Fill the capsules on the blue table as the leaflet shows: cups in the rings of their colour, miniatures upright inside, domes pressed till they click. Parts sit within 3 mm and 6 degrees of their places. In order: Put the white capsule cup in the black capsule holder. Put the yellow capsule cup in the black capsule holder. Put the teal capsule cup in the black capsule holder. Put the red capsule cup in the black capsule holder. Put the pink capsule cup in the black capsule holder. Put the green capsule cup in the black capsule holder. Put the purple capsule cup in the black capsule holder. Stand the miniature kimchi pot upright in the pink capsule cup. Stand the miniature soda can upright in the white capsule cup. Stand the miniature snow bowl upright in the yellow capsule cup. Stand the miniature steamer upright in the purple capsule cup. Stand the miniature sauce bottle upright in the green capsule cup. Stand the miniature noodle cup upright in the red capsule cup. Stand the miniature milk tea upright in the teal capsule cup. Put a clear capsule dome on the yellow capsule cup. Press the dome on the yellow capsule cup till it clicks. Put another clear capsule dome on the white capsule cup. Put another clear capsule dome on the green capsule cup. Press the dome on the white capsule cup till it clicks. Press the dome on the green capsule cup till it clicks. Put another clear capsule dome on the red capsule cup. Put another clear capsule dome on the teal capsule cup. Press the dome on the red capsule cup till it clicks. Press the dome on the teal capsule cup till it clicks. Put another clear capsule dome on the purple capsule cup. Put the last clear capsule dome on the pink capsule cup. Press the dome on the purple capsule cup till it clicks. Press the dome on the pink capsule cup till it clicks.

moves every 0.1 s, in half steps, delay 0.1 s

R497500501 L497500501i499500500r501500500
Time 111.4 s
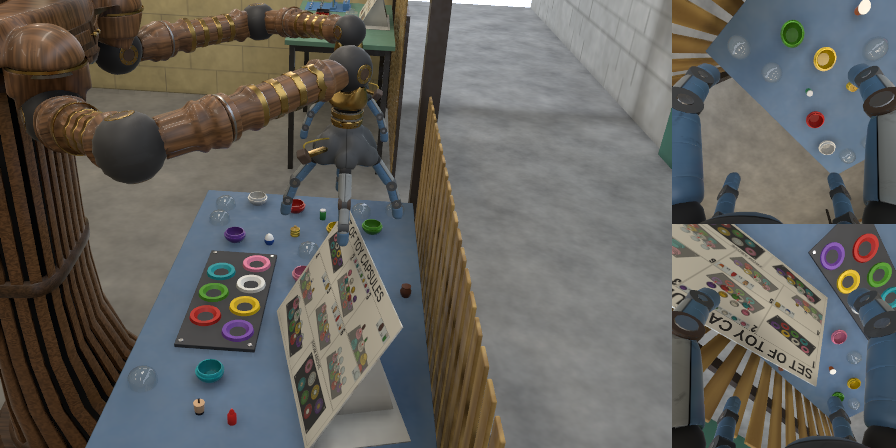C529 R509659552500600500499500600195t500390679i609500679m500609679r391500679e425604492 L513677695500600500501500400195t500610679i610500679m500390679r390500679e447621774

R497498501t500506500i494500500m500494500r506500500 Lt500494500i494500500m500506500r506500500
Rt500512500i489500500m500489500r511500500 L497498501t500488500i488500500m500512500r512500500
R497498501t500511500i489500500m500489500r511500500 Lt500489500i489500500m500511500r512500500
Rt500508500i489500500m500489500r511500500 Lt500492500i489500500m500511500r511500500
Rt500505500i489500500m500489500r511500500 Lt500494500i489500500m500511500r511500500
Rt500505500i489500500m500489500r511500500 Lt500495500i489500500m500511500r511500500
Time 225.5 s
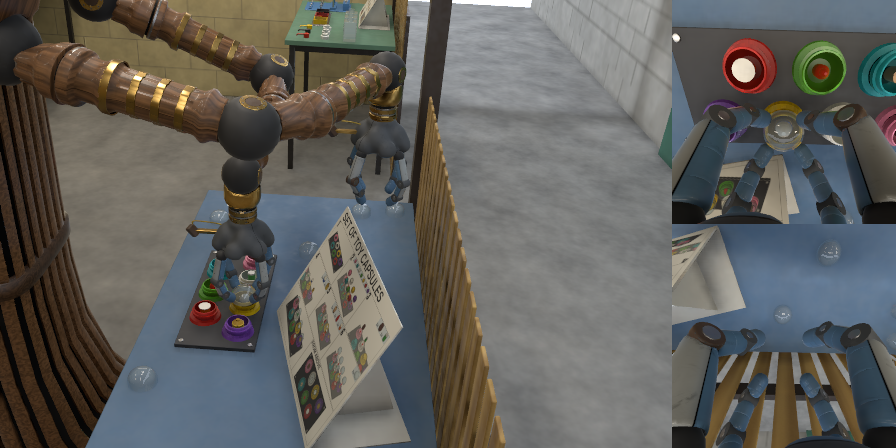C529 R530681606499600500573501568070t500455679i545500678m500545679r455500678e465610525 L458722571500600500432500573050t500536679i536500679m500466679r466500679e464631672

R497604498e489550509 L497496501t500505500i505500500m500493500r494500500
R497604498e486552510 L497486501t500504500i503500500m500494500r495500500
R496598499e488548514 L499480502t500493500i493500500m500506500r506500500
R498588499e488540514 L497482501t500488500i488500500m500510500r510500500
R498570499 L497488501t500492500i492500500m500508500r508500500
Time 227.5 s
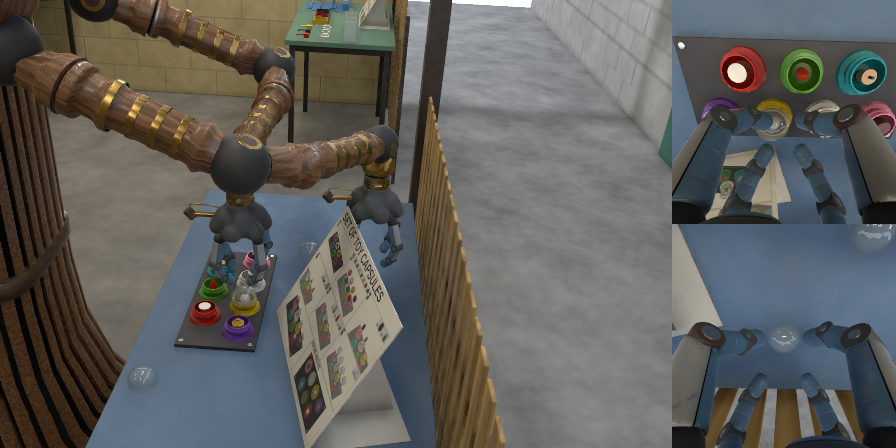C529 R530716605500600500573500568070t500455679i545500678m500545679r455500678e461627529 L455713580500600499432501573057t500539679i538500679m500462679r462500679e465627683

L470496603i507500500r493500500e484488596
L470500606e478490599
L470504606e471490602
L470506606e466486598
L469506605e461484599
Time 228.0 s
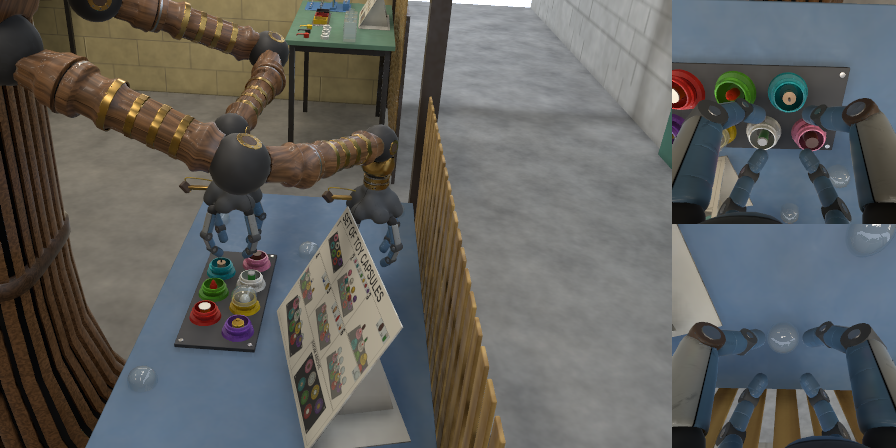C529 R530716606500600500573500568070t500455679i545500678m500545679r455500678e461626529 L447713610501600499432501573070t500545679i545500679m500455679r456500679e458624712

L469506605e454482597
L470506606e450476597
L472506604e447468594
L469506605
L469506605
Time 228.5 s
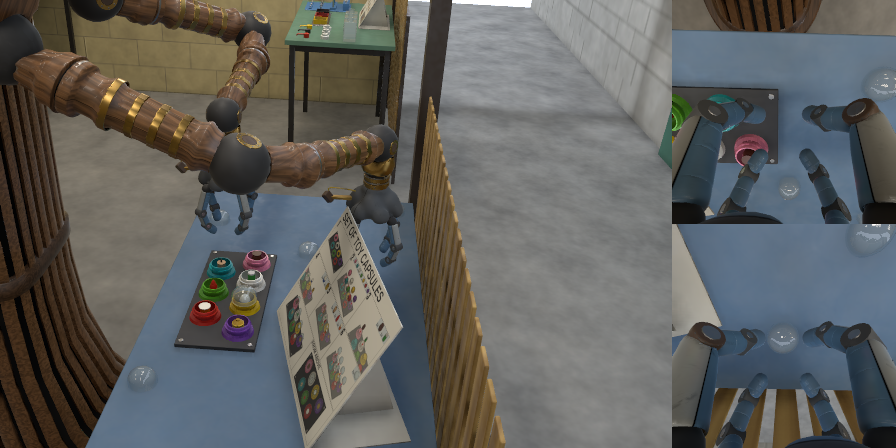C529 R530716606500600500573500568070t500455679i545500678m500545679r455500678e461626529 L439714639501600499432501573070t500545679i545500679m500455679r456500679e442617740

L469506605
L470504603
L472504597e427448571
L473506591e432444560
L479504573
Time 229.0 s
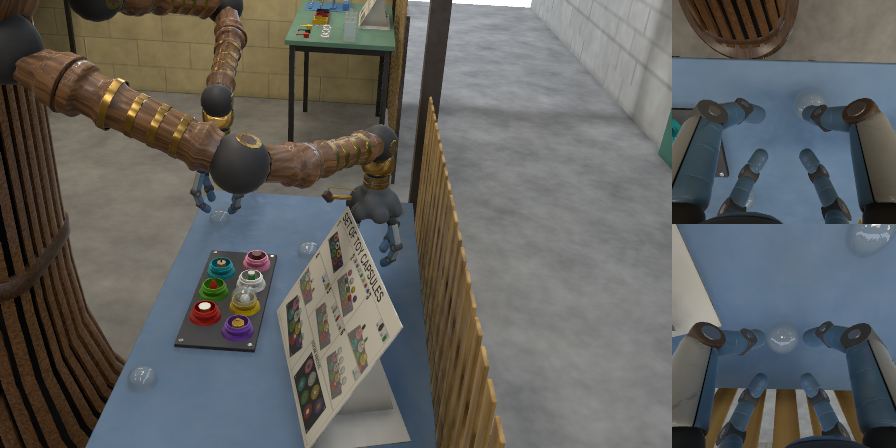C529 R530716606500600500573500568070t500455679i545500678m500545679r455500678e461626529 L431716667500600499432501573070t500545679i545500679m500455679r456500679e420604762

L484502547
L490502525
hold
hold
hold
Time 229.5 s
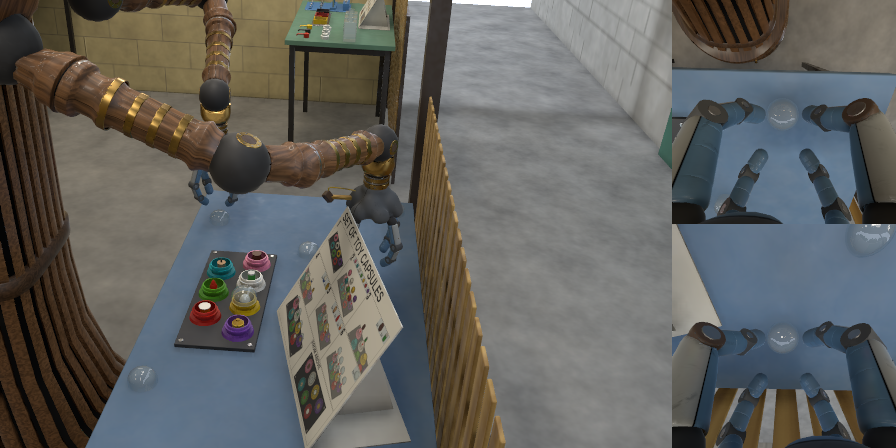C529 R530716606500600500573500568070t500455679i545500678m500545679r455500678e461626530 L429716674500600500432500573070t500545679i545500679m500455679r456500679e414600767

hold
hold
R498500496
L499500497
hold
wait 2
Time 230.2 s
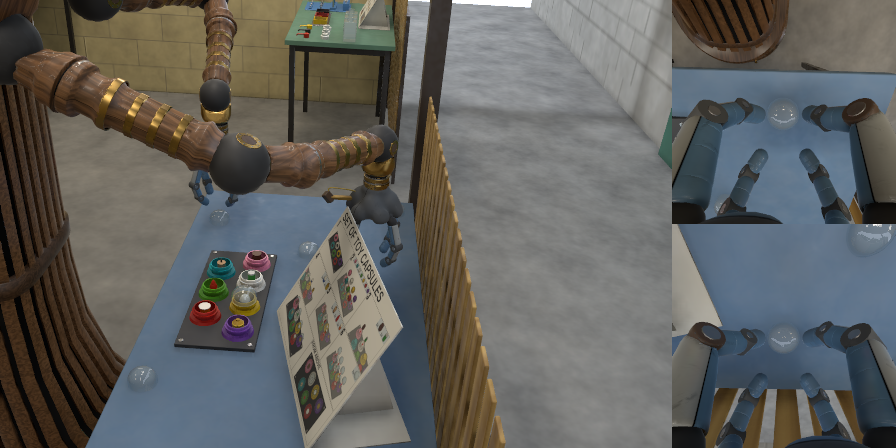C529 R530716605500600500573500568070t500455679i545500678m500545679r455500678e461626529 L430716674500600500432500573070t500545679i545500679m500455679r456500679e414600766

R498516496
R499536494
R498550496
R498550496t500503500i498500500m500498500r501500500
R497542498t500508500i493500500m500492500r507500500
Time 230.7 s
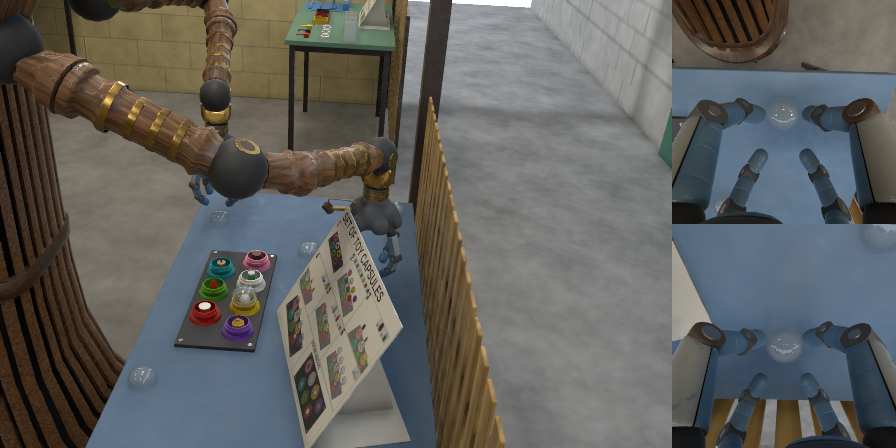C529 R530726605499600500573501568069t500456679i545500678m500545679r455500678e459631532 L430716674500600500432500573070t500545679i545500679m500455679r456500679e414600766

R498528499t500512500i489500500m500489500r511500500e499506509
R497514501t500512500i489500500m500489500r511500500
R498504499t500511500i489500500m500488500r511500500
Rt500501500i493500500m500497500
Rt500503498i497500498m500495497r501500499
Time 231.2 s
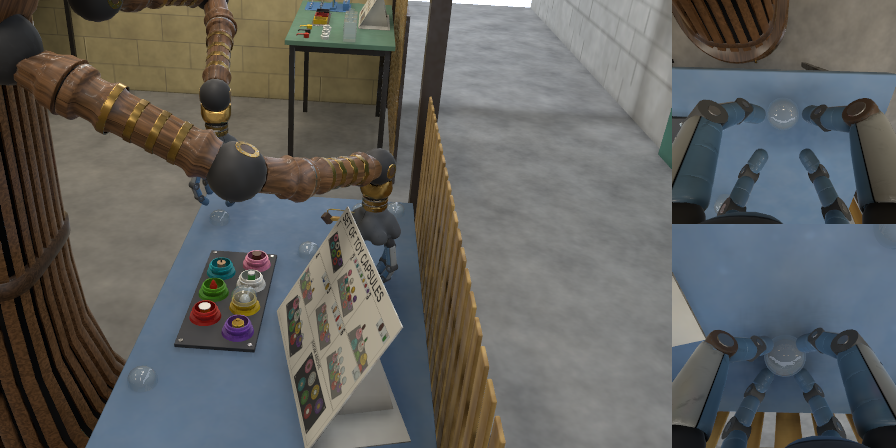C529 R530730605500600500573500568047t500468680i534500680m500534680r468500679e459632533 L430716674500600500432500573070t500545679i545500679m500455679r456500679e414600766

Rt500506496i492500495m500491494r505500496
Rt500508496i490500494m501488494r508500495
hold
hold
R497488498
R491476499
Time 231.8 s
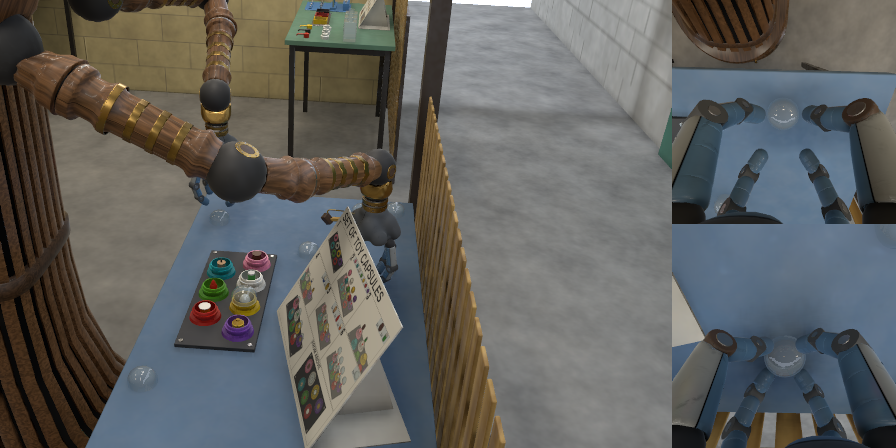C529 R530730605500600500573500568045t500469678i534500678m500534678r468500678e459632532 L430716674500600500432500573070t500545679i545500679m500455679r456500679e414600766

R469468496
R445466491
R427462486e486498436
R413458486e483496433
R408456485e481498436
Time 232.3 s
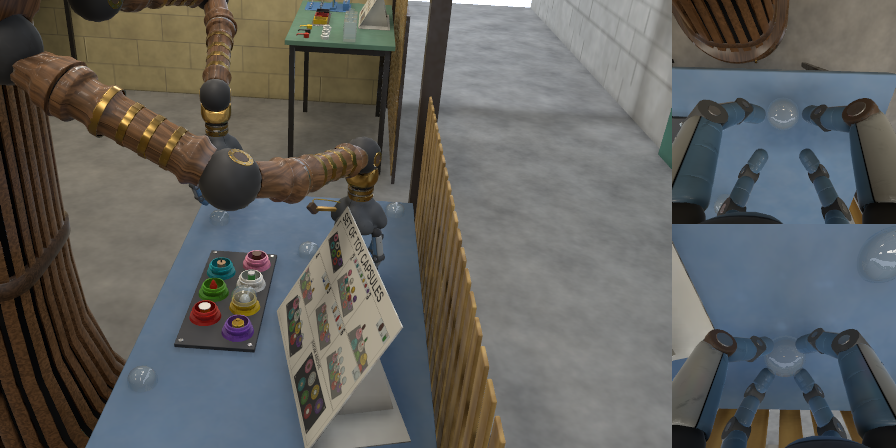C529 R517720603501600500573499568045t500469678i534500678m500534678r468500678e456631517 L430716674500600500432500573070t500545679i545500679m500455679r456500679e414600766

R407460484e480500445
R407466484e479502449
R404474484e477506452
R401482485e475510459
R399492484e473514462
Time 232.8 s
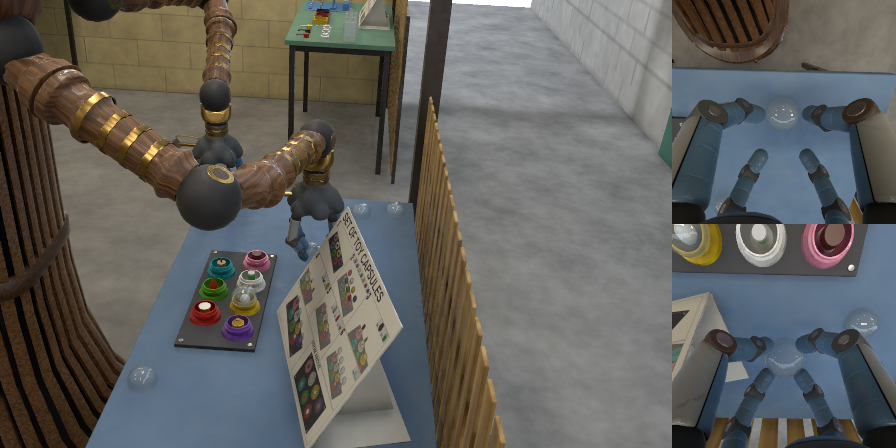C529 R491711599501600500573499568045t500469678i534500678m500533678r468500678e449633502 L430716674500600500432500573070t500545679i545500679m500455679r456500679e414600766

R399506481e469520464
R402516481e467524467
R409522483e468524473
R420526486
R444528490
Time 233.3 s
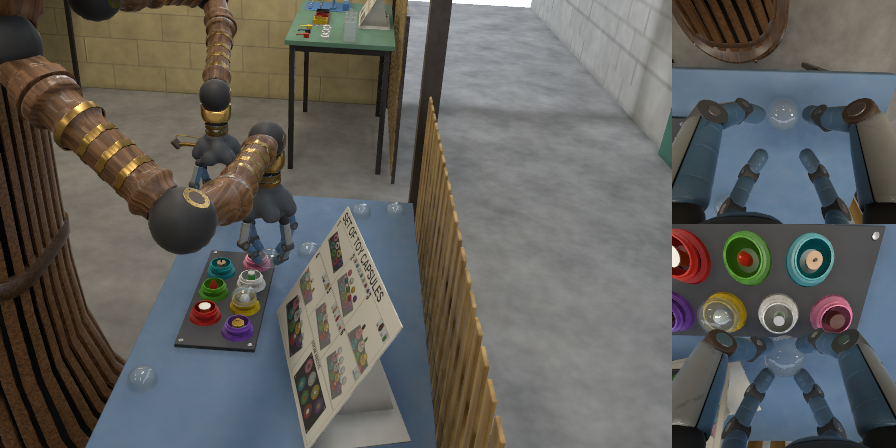C529 R465713595501600500573499568045t500469678i534500678m500533678r468500678e440639493 L430716674500600500432500573070t500545679i545500679m500455679r456500679e414600766

R472530495
R490524498
R497516498
hold
hold
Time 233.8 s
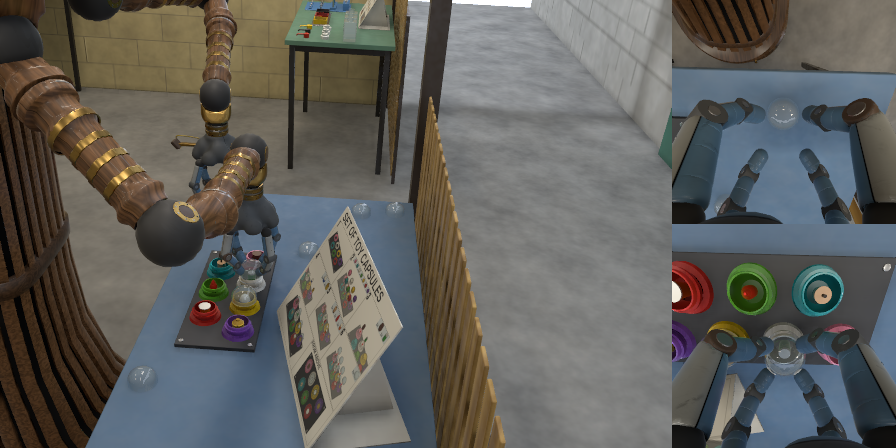C529 R459720593500600500573500568045t500469678i534500678m500533678r468500678e437642492 L430716674500600500432500573070t500545679i545500679m500455679r456500679e414600766

Rm502489495r507501497
hold
R498502499
R497506498
R497508498t500506497i493500497m501492497r505500498
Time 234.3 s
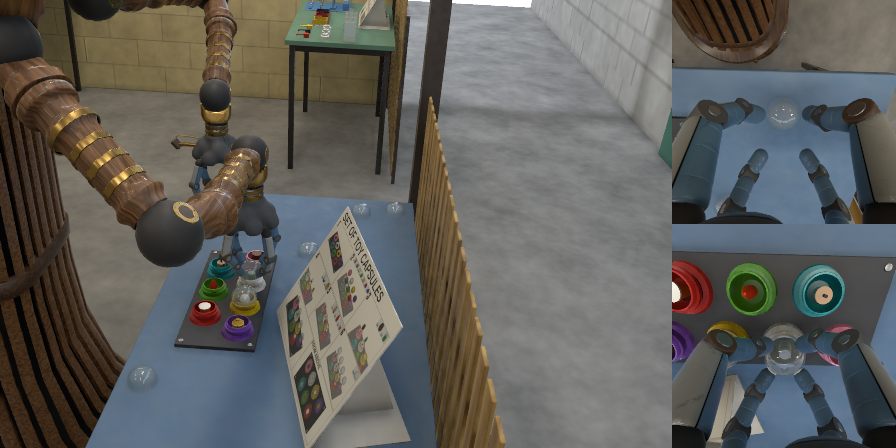C529 R459720593500600500573500568045t500469679i534500678m500533678r468500678e437642492 L430716674500600500432500573070t500545679i545500679m500455679r456500679e414600766

R497508498t500502499i497500499m500497499r502500499
R497508498t500499500i501500500m500501500r499500500
Rt500499500i501500500m500501500r499500500
R498502499t500498500i502500500m500502500r498500500
R498502499t500498500i502500500m500502500r498500500
Rt500496500i504500500m500504500r496500500 L498504499
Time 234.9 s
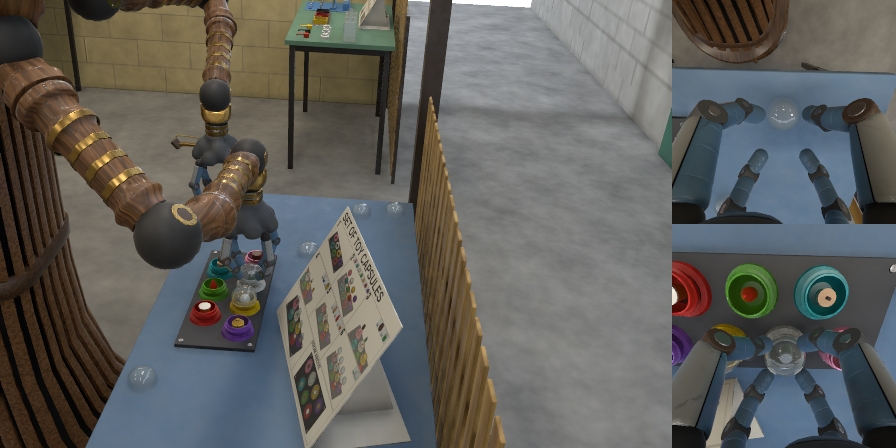C529 R459722593500600500573500568050t500466679i536500678m500536678r466500678e437643492 L430716674500600500432500573070t500545679i545500679m500455679r456500679e414600766

R498492499t500495500i503500500m500503500 L499518497
R498482499t500503500i498500500m500498500r501500501 L499534494
R497480501t500508500i491500500m500491500r508500501 L499548494
R499486502t500510500i489500501m500489500r510500501 L499552497t500497500i498500500m500502500r502500500
R499492502t500505500i494500500m500495500r505500500 L498542499t500492500i492500500m500508500r508500500
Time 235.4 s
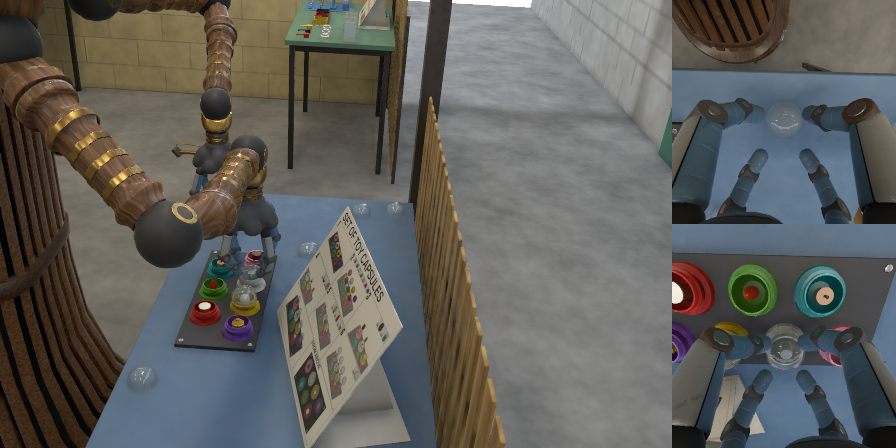C529 R459718593500600500573500568045t500469679i534500679m500533679r467500679e437641492 L430725673500600500432500573070t500544679i545500679m500455679r456500679e415608764

Rt500503500i495500500m500495500r504500500 L498528499t500488500i489500500m500512500r511500500
R497502501t500503499i496500498m500496499r505500498 L498516499t500488500i489500500m500512500r512500500
R498508499t500501500i498500500m500498500r502500500 Lt500489500i488500500m500512500r512500500
R497514498t500502499i498500499m500498499r503500499 L498502499t500499499i498500499m500502499r501500499
R497518498t500499501i500500501m500500501r499500501 Lt500497497i494500496m500506496r505500496
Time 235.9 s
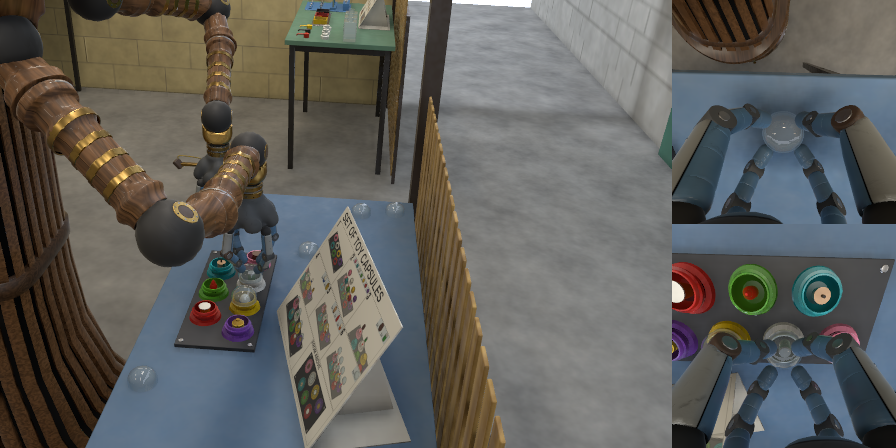C529 R459719593500600500573500568033t500474678i527500678m500527678r474500678e437642492 L430730673500600500432500573047t500532680i534500680m500466681r467500680e415611764

R498520499e502502501 Lt500493495i490500494m500511493r509500494
R498524499 Lm500511495
R498524499
R498516499t500495501i502500500m500502500r497500500 L498498499t500494497m501510496
R498496499t500488501i508500500m500509500r491500500 L498484499
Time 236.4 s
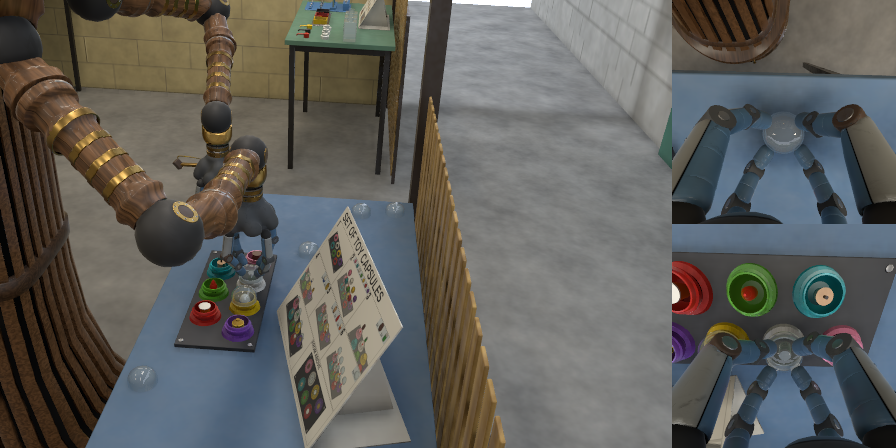C529 R459720593500600500573500569034t500474678i528500679m500528679r472500679e438642492 L430730673500600500432500573046t500532678i534500678m500466678r467500678e415611764

R500468500t500493501i504500500m500504500r495500500 L499466497
R510434507t500494500i507500500m500507500r493500500 L501442481
R522420518t500493500i509500500m500509500r492500500 L502426458e539472483
R544432535t500490500i511500500m500511500r489500500 L503436432e562498460
R565452550 L508456408e580524441
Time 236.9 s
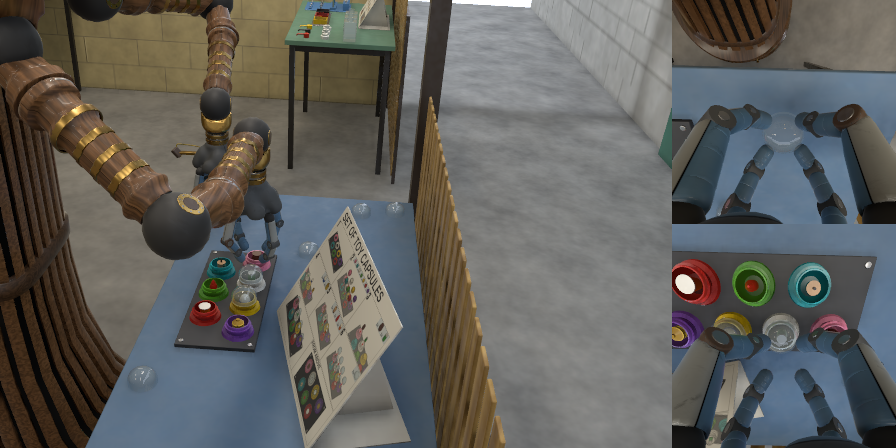C529 R463706596500600500573500569058t500460679i538500679m500538679r462500679e444636496 L431716667500600500431500573046t500532678i534500678m500466678r467500678e422606761

R578474559 L510474395
R582494564e546478573 L510484390
R582506564e541482575 L509492389
R580512563e534486574 L506498390
R572514557 L507502391
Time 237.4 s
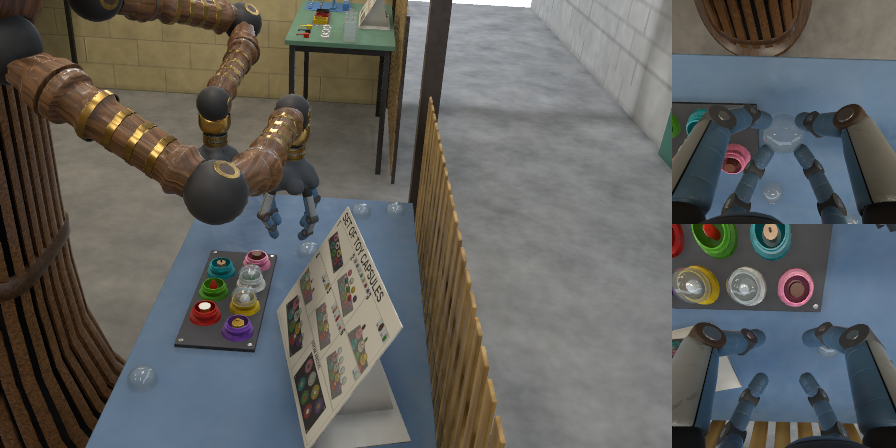C529 R485703613499600499573501568070t500455679i544500679m500544679r455500679e456630517 L434711638500600500431500573047t500532678i534500678m500466678r467500678e445620736

R563514549 L507502391
R547512535 L509502389e551534392
R527508521 L509500389e545528390
R512502508 L507502391e536526391
R502500501 L507506391e530524394
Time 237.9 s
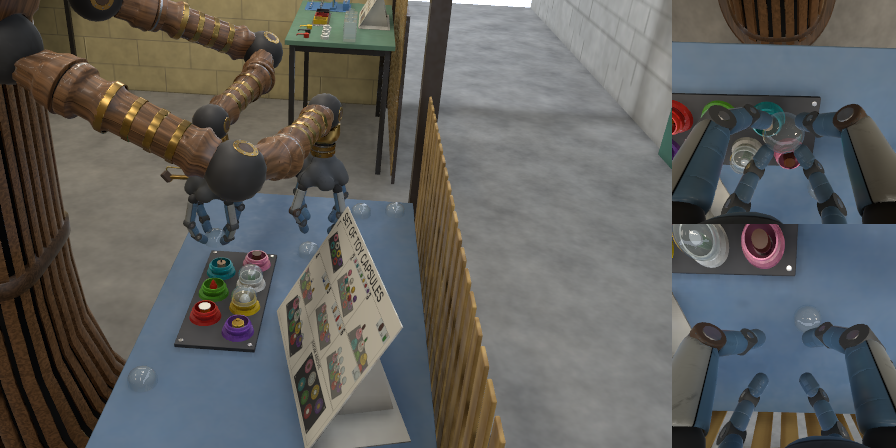C529 R499706624499600499573501569070t500455679i544500679m500544679r455500679e460629528 L436711607499600501431499573047t500532678i534500678m500466678r467500678e458629704

L508512396e520522397
L509520406e513520411
L506530436
L502536470
L501528491i491501496m502510496
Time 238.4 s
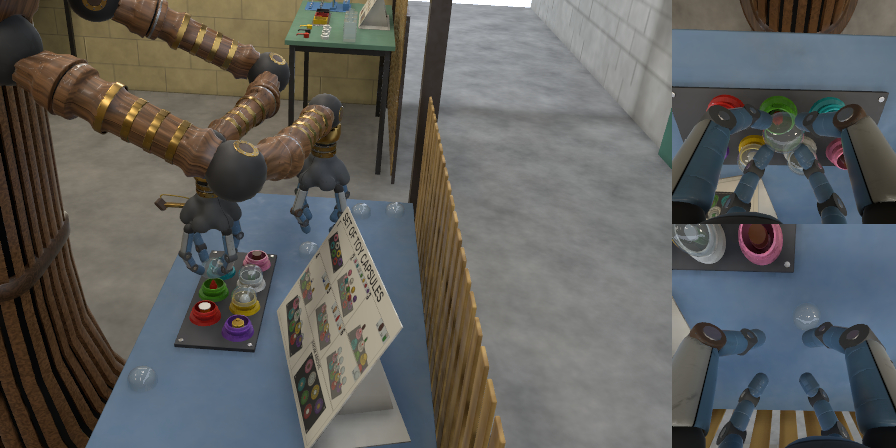C529 R499706624500600500573500568070t500455679i544500679m500544679r455500679e460629528 L439716584499600501431499573047t500532678i534500678m500466678r467500678e461635683

L498518499
L499510502
hold
hold
hold
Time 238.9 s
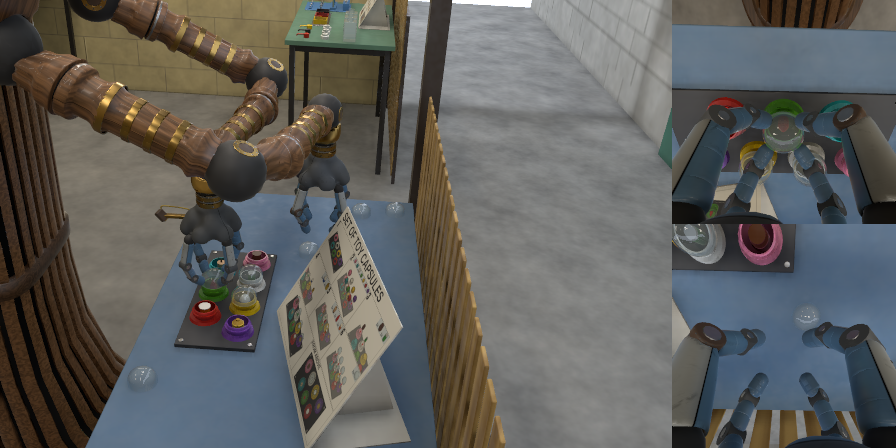C529 R499706624500600500573500568070t500455679i544500679m500544679r455500679e460629528 L439720583500600500432500573047t500533678i534500678m501466678r467500678e460637684

hold
R493510510 L498500499
R484522523
R475536539
R473542547e497518539
R475536539e499512533
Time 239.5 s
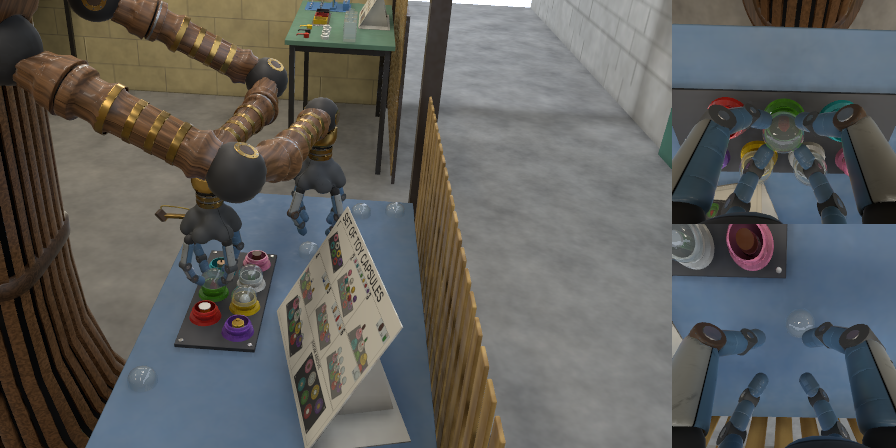C529 R495712630499600500573501568070t500455679i544500679m500544679r455500679e459633534 L439720583500600500432500573047t500533678i534500678m501466678r467500678e461636684

R483524525
R490510510
R496502502
hold
Li490500496r507501497
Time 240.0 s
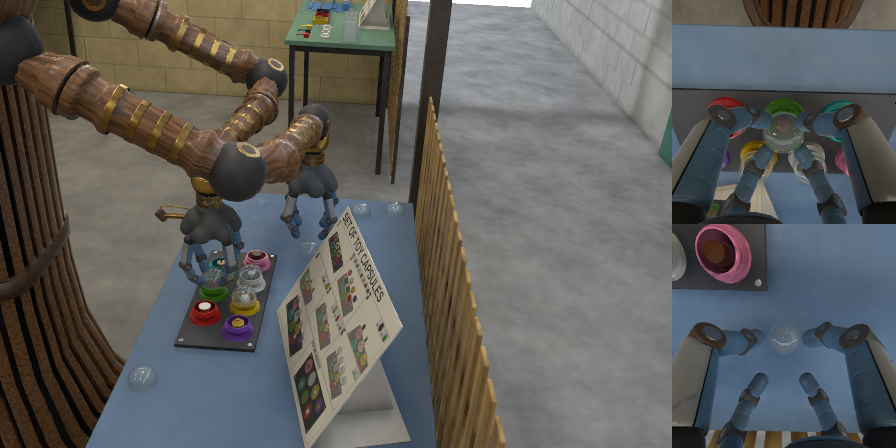C529 R493716635500600500573500568070t500455679i544500679m500544679r455500679e459634537 L439720583500600500432500573047t500533678i534500678m501466678r467500678e461636684

hold
L499504502
L498506503t500495498i492500497m501507497r506500498
L497508501t500498499i497500499m500502499r502500499
L497508501t500501500i501500500m500499500r499500500
L497506501t500501500i501500500m500499500r499500500
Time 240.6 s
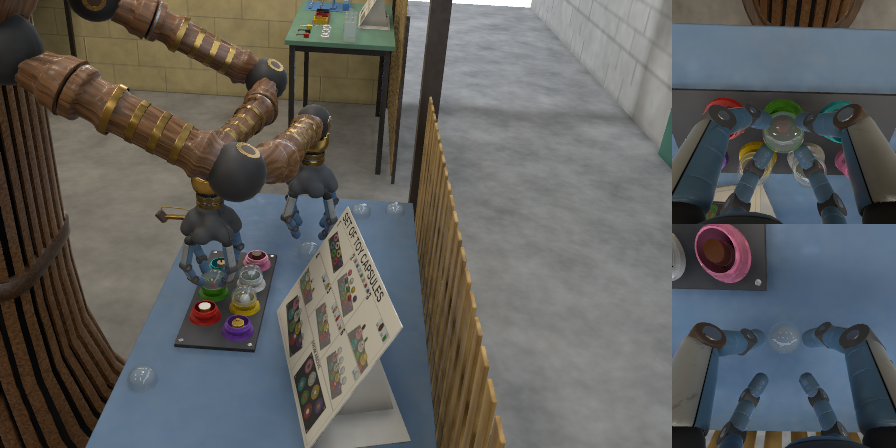C529 R493716635500600500573500568070t500455679i544500679m500544679r455500679e459634537 L439721583500600500431500573048t500533678i535500678m500466678r466500678e460637684

Lt500502500i502500500m500498500r498500500
L497502501t500502500i502500500m500498500r498500500
L497500501t500503500i503500500m500498500r497500500
L498492499t500503500i502500500m500498500
L498482499t500498501i498500501m500502501r501500501
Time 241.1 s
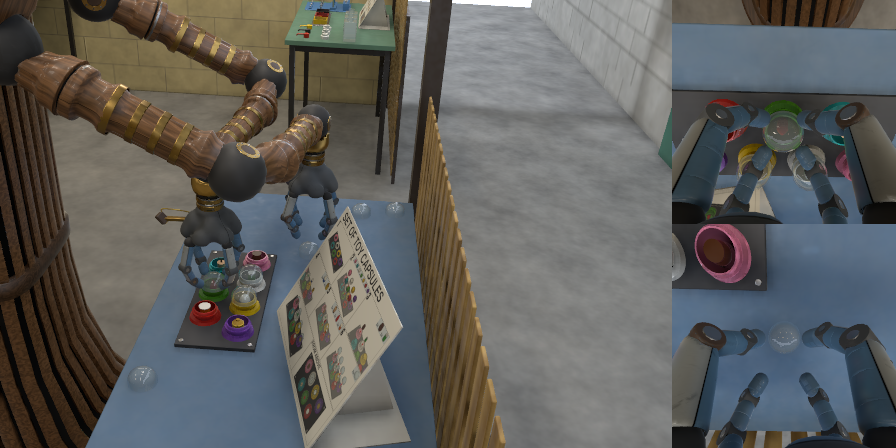C529 R493716635500600500573500568070t500455679i544500679m500544679r455500679e459634537 L439721583500600500432500573054t500537678i538500678m500463678r463500678e460637684

L498482499t500491501i492500501m500508501r508500501
L499486497t500492500i492500500m500508500r507500500
L499492497t500496499i493500498m500507498r506500498
L498496499t500498500i497500500m500503500r502500500
L497502501t500499500i499500500m500502500r501500500
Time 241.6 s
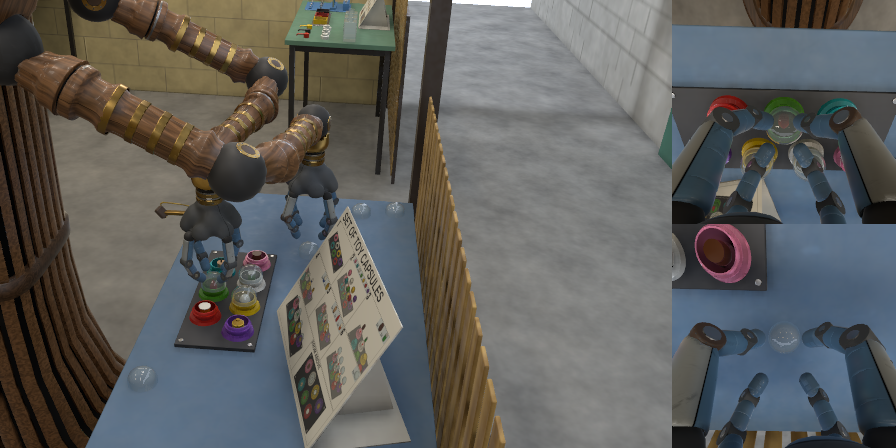C529 R493716635500600500573500568070t500455679i544500679m500544679r455500679e459634537 L439718583500600500432500573039t500530678i530500678m500471678r470500678e461636684

L497508501t500496498i495500498m500505498r505500498e501496498
L499514502t500498500i497500500m500502500r503500500
R497500501 L500518500t500498500i497500499m500503499r502500500
L498520499t500502501i502500501m500498501r499500501
L499524502t500500499i498500499m500502499r501500499
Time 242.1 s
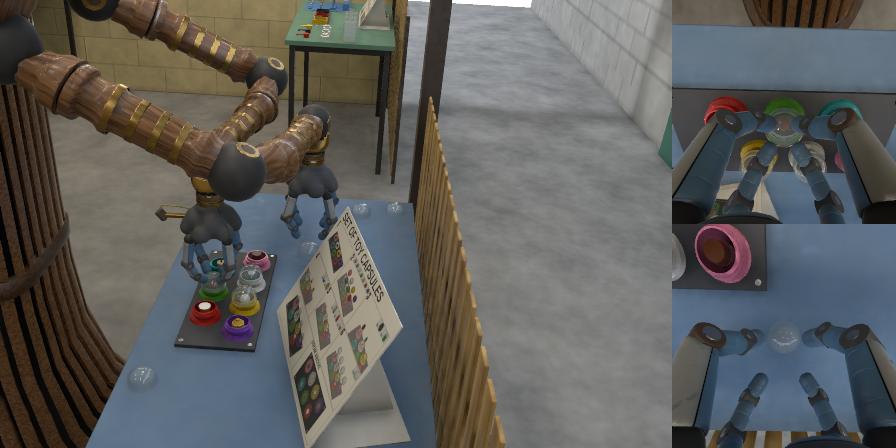C529 R492716635500600500573500568070t500455679i544500679m500544679r455500679e459634537 L439720583500600500432500573033t500527678i527500678m500474678r472501678e461636684

Lt500497499i494500498m500506498r506499498
L499514502t500497499
L499492502t500501500i497500498m500503498r502500498
L498470506t500508501i505500500m500494500r495500500
L496460531t500513502i512500501m500488501r488500501e507478529
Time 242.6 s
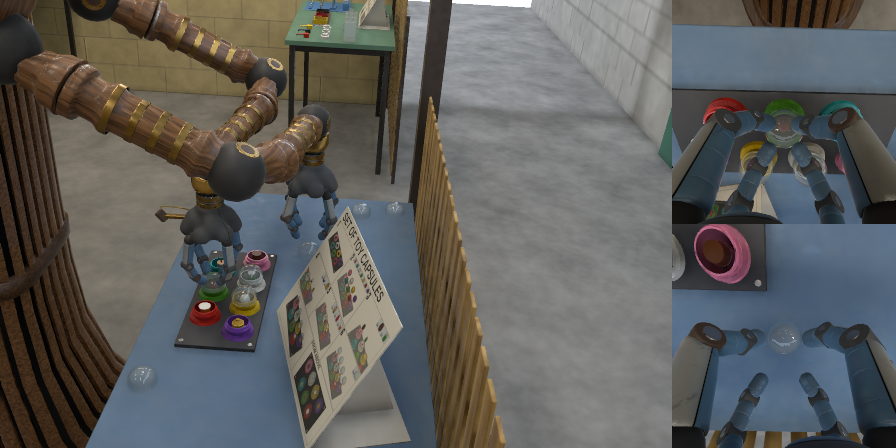C529 R492716635500600500573500568070t500455679i544500679m500544679r455500679e459634537 L439719583500600500432500573033t500527677i526500677m500474677r473500677e461636684

L493464559t500505502i506500502m500493502r494500502e501474559
L492478585t500505501i507500501m500493501r494500501e490478585
L491490601t500508500i509500500m500491500r491500500e479480600
L491500608m500491500r491500500e472478604
L492502606e466474605
